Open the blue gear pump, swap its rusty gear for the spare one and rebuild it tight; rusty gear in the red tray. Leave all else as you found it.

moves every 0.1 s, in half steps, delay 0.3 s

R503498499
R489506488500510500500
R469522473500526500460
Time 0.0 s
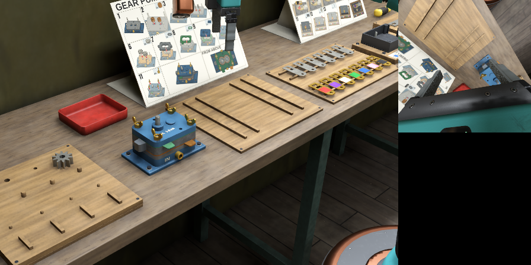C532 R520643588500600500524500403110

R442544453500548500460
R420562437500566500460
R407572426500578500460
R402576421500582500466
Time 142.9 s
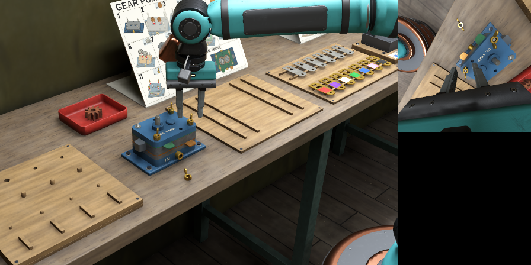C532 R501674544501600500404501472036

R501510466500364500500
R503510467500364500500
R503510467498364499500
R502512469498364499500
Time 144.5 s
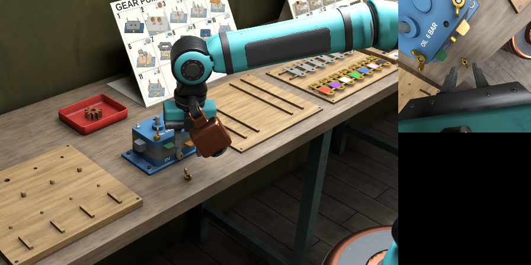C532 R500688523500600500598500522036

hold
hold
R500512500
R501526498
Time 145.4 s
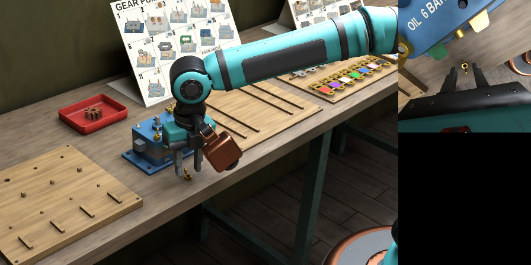C532 R500698522500600499591500541036

hold
R503498499502500501464
hold
hold
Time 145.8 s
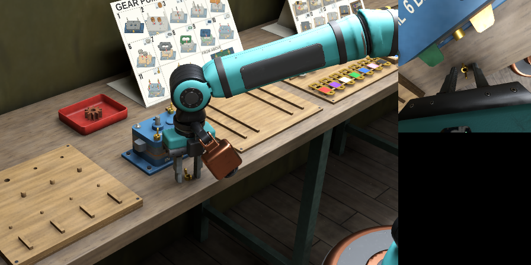C532 R500702522500600499591500541036

R502496501500500500500
R502482501
R499456502
R494422506
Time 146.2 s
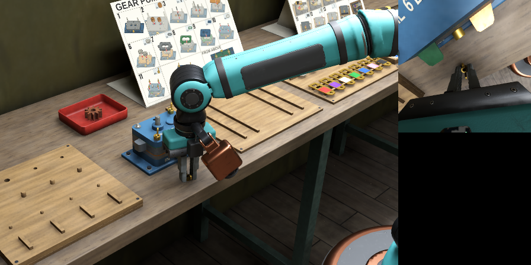C532 R500702522500600500591500541015

R482394515
R464384530
R447388545
R427406560
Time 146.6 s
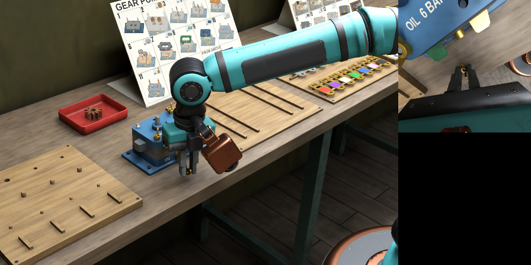C532 R500694522500600500591500541015

R412428574
R401454581
R397478587
R409506577
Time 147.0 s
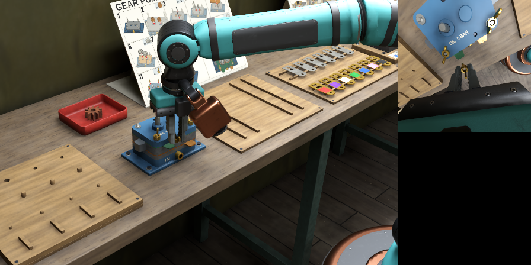C532 R492678529500600500591500541015

R432534557
R461542533
hold
R496510505
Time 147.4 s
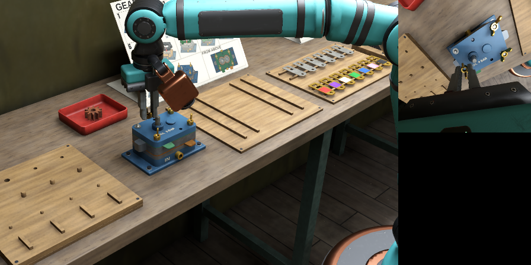C532 R473673543500600500591500541015

hold
hold
hold
R503500497
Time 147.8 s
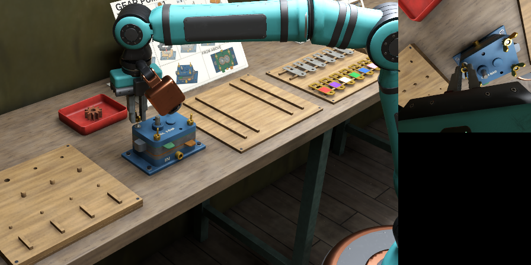C532 R470678546500600500591500541015

R503504497
R503508497
R503512499
R503510499
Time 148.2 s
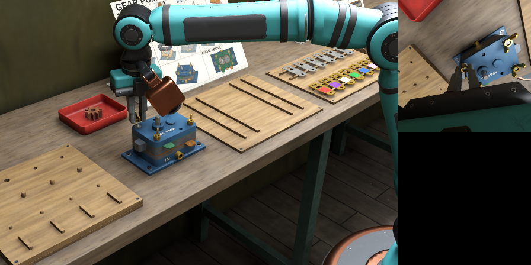C532 R469679547500600500591500541015

R503506499500508500500
R503500499500546500500
R503500499500590500500
R503500499500622500500
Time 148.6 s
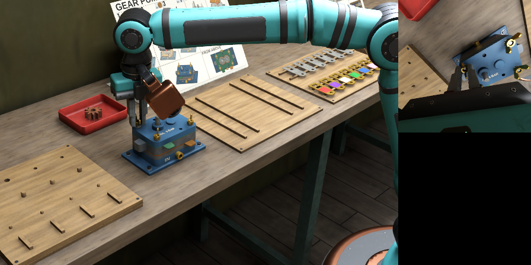C532 R470681546500600500591500541015

R503500499500636500500
R503500499500640500500
R503500499500642500500
R503500499500642500500
